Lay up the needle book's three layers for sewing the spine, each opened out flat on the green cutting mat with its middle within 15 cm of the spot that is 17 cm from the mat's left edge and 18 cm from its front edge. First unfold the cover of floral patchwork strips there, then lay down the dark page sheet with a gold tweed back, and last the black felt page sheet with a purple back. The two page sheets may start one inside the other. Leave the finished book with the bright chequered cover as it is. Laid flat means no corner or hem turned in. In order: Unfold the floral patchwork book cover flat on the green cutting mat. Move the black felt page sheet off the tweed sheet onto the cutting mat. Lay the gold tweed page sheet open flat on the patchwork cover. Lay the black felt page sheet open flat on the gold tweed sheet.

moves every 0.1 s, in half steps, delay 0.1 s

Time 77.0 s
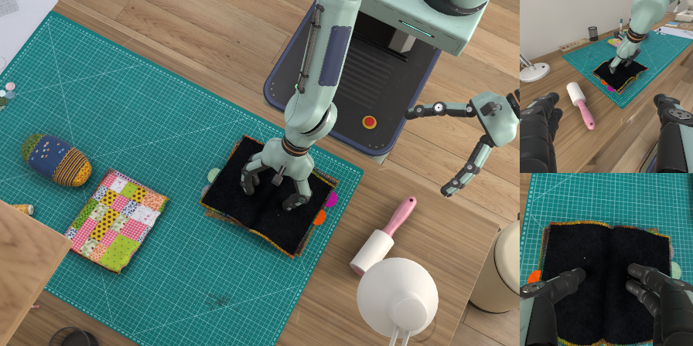C570 R518838353477593470413494549070t500453677i515545678m485546678e547714438 L601798365423556470464500593152t500592676i515410678m485410678e669681425

R498456501
R500456503t500498500i500502500m500501500
R499456508t500494500i500505500m500505500
R499454517t500491500i500509500m500508500
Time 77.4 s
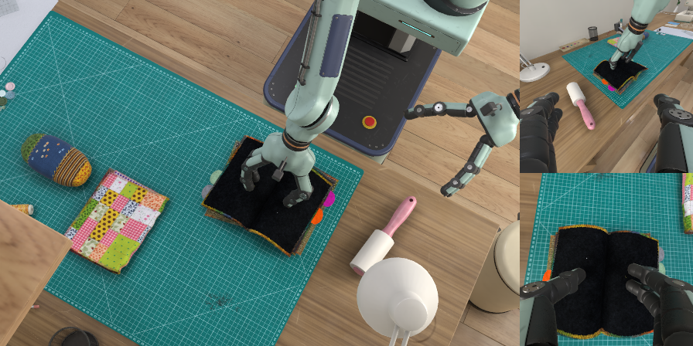C570 R518830354477592470413495549070t500453677i515546678m485546678e547709442 L601798365423556470464500593152t500592676i515410678m485410678e669681425

R495448538497500500500t500489500i500511500m500511500
R495442556496500501500t500489500i500512500m500512500
R495436572494498500500t500489500i500512500m500512500
R493434579494498500500t500489500i500512500m500512500
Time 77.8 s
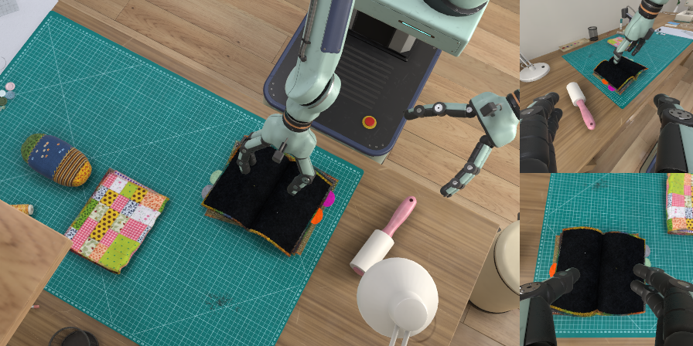C570 R517820361477592468413495549093t500442677i515557678m485556678e547699450 L601798365423556470464500593152t500592676i515410678m485410678e669681425

R492434580494500500500t500488500i500511500m500512500
R492434580494500500500t500488500i500511500m500512500
R493436576496500501500t500488500i500511500m500512500e487442587
R493442569497500500500t500489500i500512500m500511500e486450583
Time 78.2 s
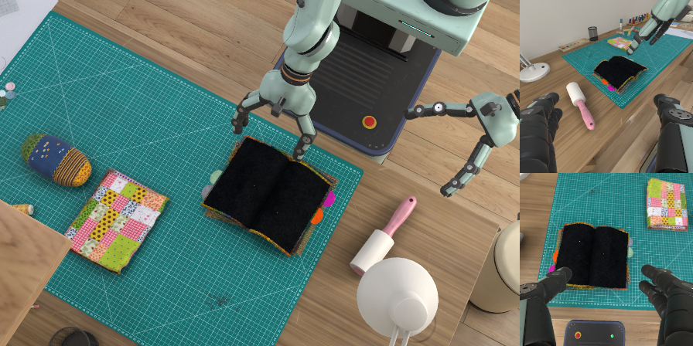C570 R516806377478590463412499548121t500427677i515571678m485571678e546684468 L601798365423556470464500593152t500592676i515410678m485410678e669681425

R494456552497500500500t500488500i500512500m500511500
R497472534t500488500i500511500m500511500
R499486514t500495501i500508500m500508500
R498496504t500496500
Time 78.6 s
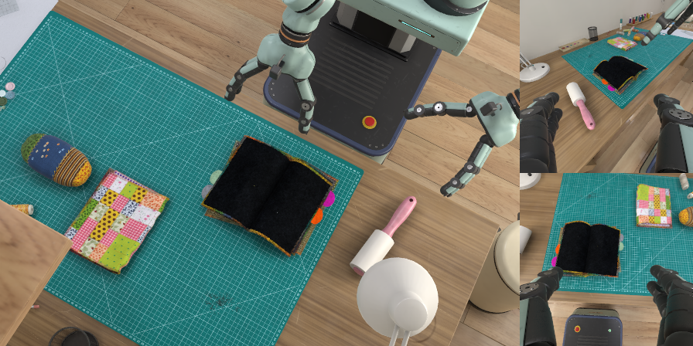C570 R515796389478589460412500548151t500412677i515586678m485586678e544675482 L601798365423556470464500593152t500592676i515410678m485410678e669681425

R500500500500500500500
hold
hold
hold
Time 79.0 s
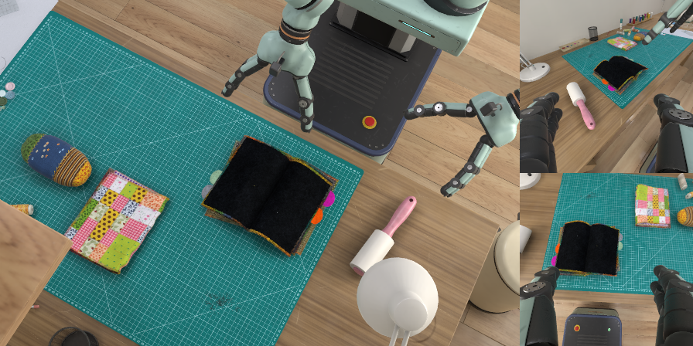C570 R515795389478589460412500548152t500408677i515590678m485590678e544675483 L601798365423556470464500593152t500592676i515410678m485410678e669681425

hold
hold
hold
hold
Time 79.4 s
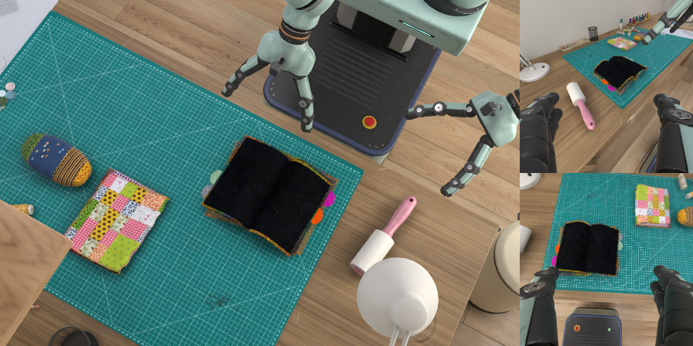C570 R515795389478589460412500548152t500408677i515590678m485590678e544675483 L601798365423556470464500593152t500592676i515410678m485410678e669681425

hold
hold
hold
hold
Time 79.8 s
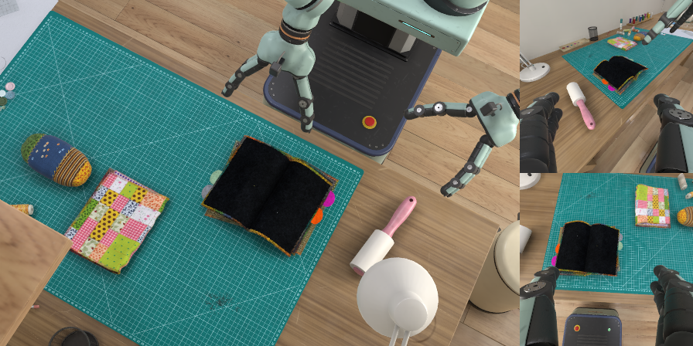C570 R515795389478589460412500548152t500408677i515590678m485590678e544675483 L601798365423556470464500593152t500592676i515410678m485410678e669681425

done
